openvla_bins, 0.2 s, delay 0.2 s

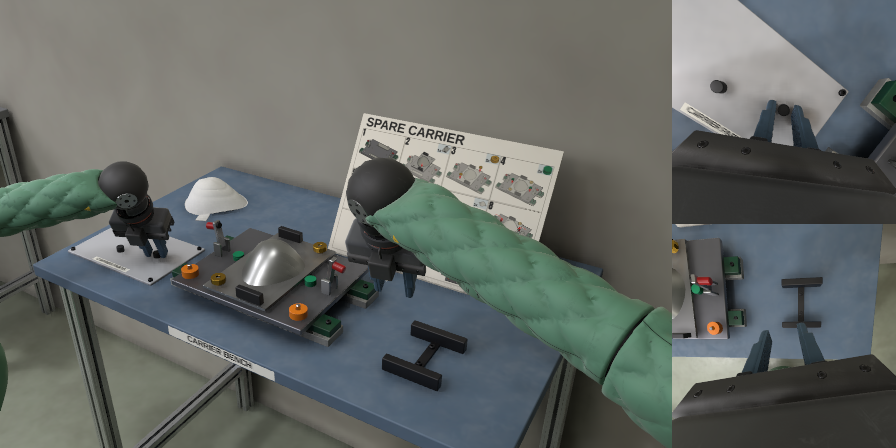R 88 91 985, 15 63 76, 93 16 -31, 37. L -377 56 1377, 7 61 79, 99 6 -13, 23. Base. Camera 726, -1 -88 -48

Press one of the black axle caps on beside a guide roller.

128 128 128 128 128 128 85 129 122 124 127 130 129 18 128 128 128
